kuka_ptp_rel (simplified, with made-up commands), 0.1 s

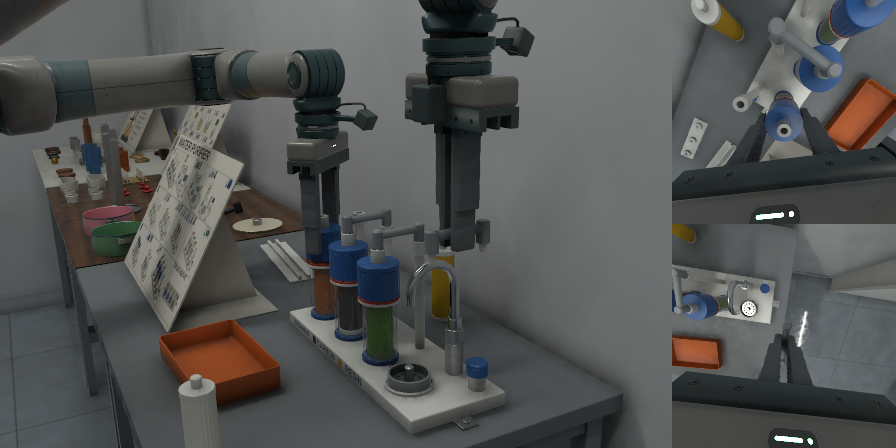R joints 121 25 -125 79 -58 77 24, 694 -197 254, 0 0 -100, 30 -95 0, 10. L joints 91 37 -88 104 91 -92 -145, 595 177 146, -1 0 -100, -53 -85 0, 57. Torso joints 633. Base. Camera 476 -868 468, 13 95 -27, 99 -15 -4

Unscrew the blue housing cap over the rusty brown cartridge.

R: GRIP(0.3)
L: PTP_REL {A1 0.00, A2 0.10, A3 0.00, A4 0.08, A5 -0.09, A6 0.02, A7 -0.05}
L: GRIP(46.6)
